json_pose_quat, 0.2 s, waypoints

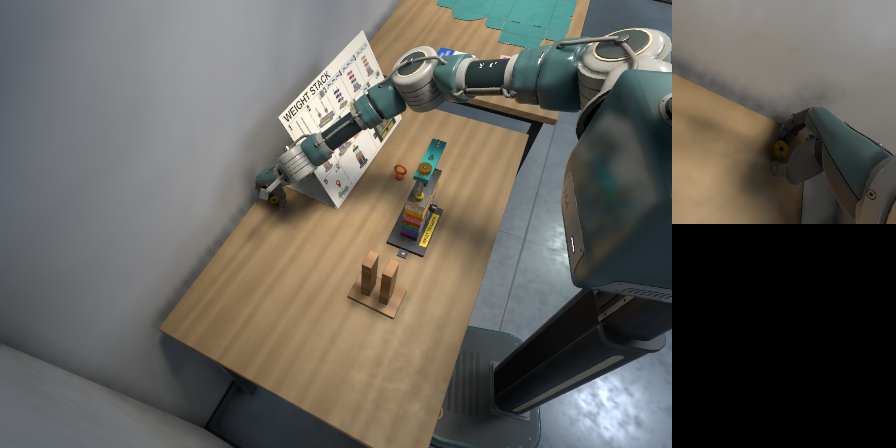R 680 -245 17, 0 0 -100, 90 -44 0, 39, tips 15 20 124, 23 74 125, 7 74 125, -10 40 66, -21 39 59. Base. Camera 338 371 868, 15 -55 -82, -98 -21 -4
{"arm": {"position": [0.680, -0.245, 0.017], "rotation": [0.001, -0.847, -0.531, 0.000], "gripper": 0.039, "thumb": [0.015, 0.020, 0.124], "index": [0.023, 0.074, 0.125], "middle": [0.007, 0.074, 0.125], "ring": [-0.010, 0.040, 0.066], "little": [-0.021, 0.039, 0.059]}, "base": [0.000, 0.000, 0.000]}

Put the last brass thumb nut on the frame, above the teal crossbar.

{"arm": {"rotation": [0.000, -0.847, -0.531, -0.001], "gripper": 0.040}}
